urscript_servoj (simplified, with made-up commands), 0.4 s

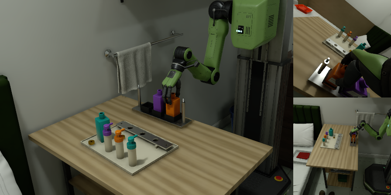R joints 11 -1 122 -98 -1, 490 -149 876, -3 1 -100, 100 1 -3, 44, tips 15 18 124, 24 77 125, 6 77 125, -10 43 55. Torso joints 686. Base. Camera 1581 770 1505, -65 -65 -40, -69 72 -5
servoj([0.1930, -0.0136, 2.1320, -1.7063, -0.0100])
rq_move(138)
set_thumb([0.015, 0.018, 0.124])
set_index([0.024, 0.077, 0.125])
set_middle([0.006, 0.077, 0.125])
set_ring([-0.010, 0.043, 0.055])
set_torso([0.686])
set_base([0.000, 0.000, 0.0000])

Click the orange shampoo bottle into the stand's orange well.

servoj([0.1615, -0.0106, 2.1030, -1.6490, -0.0073])
rq_move(179)
set_thumb([0.019, 0.053, 0.113])
set_index([0.021, 0.057, 0.121])
set_middle([0.006, 0.060, 0.120])
set_ring([-0.010, 0.042, 0.056])
set_base([0.000, 0.000, 0.0002])
